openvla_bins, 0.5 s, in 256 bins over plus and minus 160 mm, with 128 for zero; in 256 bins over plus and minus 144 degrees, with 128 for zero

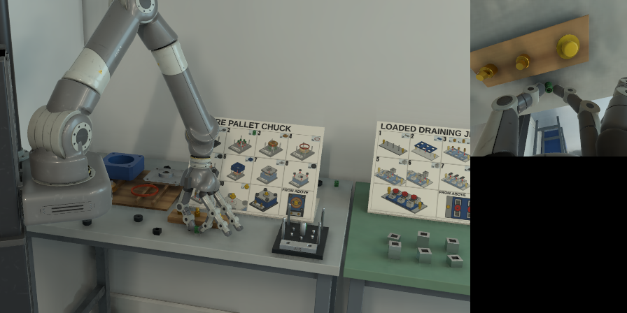R -112 199 1793, -6 98 19, 85 15 -50, 13, tips 0 -19 176, 30 125 157, 0 18 178, -30 125 157. Base. Camera 1575, 3 -94 -34

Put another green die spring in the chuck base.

128 125 127 128 128 128 0 128 130 127 128 122 133 128 124 126 128 122 133 128 128 128
